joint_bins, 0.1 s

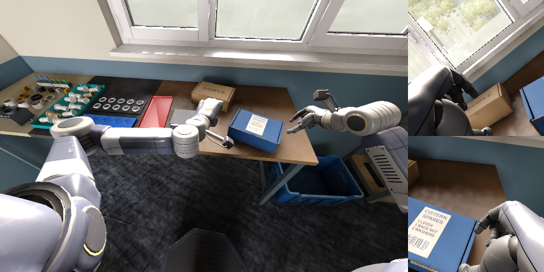R joints 64 68 -69 101 58 -70 55, 559 -254 162, 14 43 -89, 95 -31 0, 33, tips 15 14 125, 15 80 125, 6 44 74, -9 41 66, -21 39 59. L joints 36 75 -97 117 -2 -69 84, 543 35 185, 62 -14 -77, -75 17 -64, 32, tips 15 -14 124, 15 -79 126, 7 -43 74, -10 -41 66, -21 -40 59. Torso joints 498. Base. Head 10 50. Camera 109 12 574, 63 11 -77, 17 -99 0

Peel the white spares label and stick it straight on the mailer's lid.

138 131 132 128 138 125 118 86 128 128 128 128 128 128 128 128 128 128 128 128 128 128 128 128 128 128 128 128 128 128 85 128 128 128 128 128 128 128 128 128 128 128 128 128 128 128 128 128 128 128 128 128
